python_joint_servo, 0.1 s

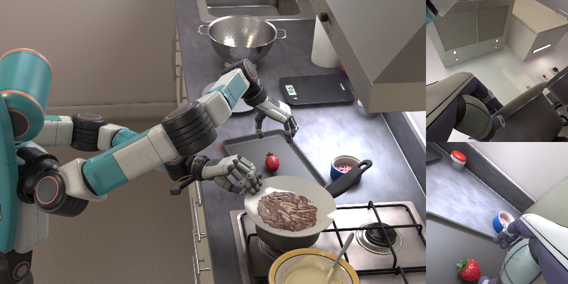R joints -34 137 36 83 88 -71 81, 639 -398 120, 0 0 -100, 64 -77 0, 58, tips 15 11 122, 21 84 123, 4 84 123, -13 84 119, -27 85 105. L joints 80 -22 -83 72 -39 -11 106, 403 -492 117, 15 -88 -44, -8 43 -90, 0, tips 15 -43 121, 21 -57 122, 4 -57 122, -12 -59 119, -28 -66 107. Torso joints 285. Camera -715 -1235 1243, 64 49 -59, 63 -78 3
right.servo_j([-0.596, 2.396, 0.637, 1.450, 1.538, -1.234, 1.408])
right.gripper.move(0.058)
right.move_thumb(0.015, 0.011, 0.122)
right.move_index(0.021, 0.084, 0.123)
right.move_middle(0.004, 0.084, 0.123)
right.move_ring(-0.013, 0.084, 0.119)
right.move_little(-0.027, 0.085, 0.105)
left.servo_j([1.388, -0.376, -1.440, 1.249, -0.673, -0.187, 1.852])
left.gripper.move(0.000)
left.move_thumb(0.015, -0.043, 0.121)
left.move_index(0.021, -0.057, 0.122)
left.move_middle(0.004, -0.057, 0.122)
left.move_ring(-0.012, -0.059, 0.119)
left.move_little(-0.028, -0.066, 0.107)
torso.move(0.285)

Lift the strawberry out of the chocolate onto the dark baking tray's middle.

right.servo_j([-0.593, 2.396, 0.637, 1.449, 1.541, -1.237, 1.405])
right.move_index(0.021, 0.083, 0.123)
right.move_ring(-0.013, 0.085, 0.119)
right.move_little(-0.027, 0.086, 0.106)
left.servo_j([1.389, -0.376, -1.441, 1.250, -0.672, -0.188, 1.852])
left.move_thumb(0.016, -0.055, 0.116)
left.move_index(0.020, -0.050, 0.120)
left.move_middle(0.004, -0.054, 0.121)
left.move_ring(-0.012, -0.058, 0.119)
